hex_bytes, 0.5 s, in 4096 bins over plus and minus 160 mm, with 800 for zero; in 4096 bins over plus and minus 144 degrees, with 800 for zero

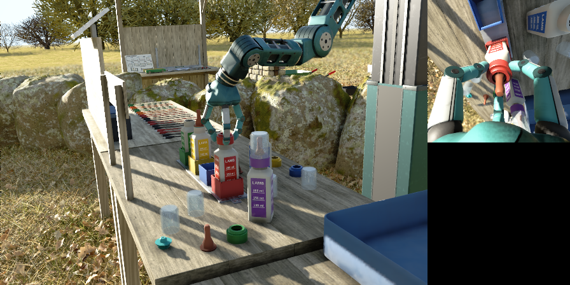R 17 279 1087, 0 100 0, 91 0 -42, 41, tips 0 -28 152, 26 15 151, -25 14 152. Base. Camera 1250, -1 26 97, 100 5 0

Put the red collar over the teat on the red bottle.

8047FE7FE801802985D24800800800800800800800800800800800800
